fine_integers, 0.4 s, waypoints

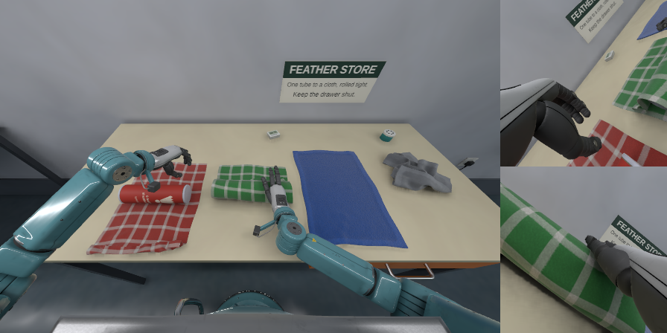R 488 -79 810, 55 10 -83, 84 -7 54, 30, tips 56 104 74, 27 143 96, 5 153 102. L 522 235 928, 24 -11 -97, -88 40 -26, 34, tips 15 -22 124, 21 -72 125, 4 -72 126. Base. Head 0 49. Camera 142 0 1372, 66 0 -75, 0 -100 0
48807,-7902,80968,19735,18954,6969,2958,5603,10359,7429,2689,14316,9639,474,15320,10178,52241,23515,92787,-16099,25089,-3277,3437,1484,-2238,12420,2099,-7168,12527,399,-7182,12551,0,0,0,22,8512

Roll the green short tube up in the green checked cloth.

48196,-7880,80781,19729,18963,6948,2958,5522,10367,7532,2697,14318,9634,484,15324,10172,52253,23526,92779,-16101,25090,-3276,3462,1496,-2211,12422,2095,-7191,12524,402,-7188,12547,0,0,0,27,8511
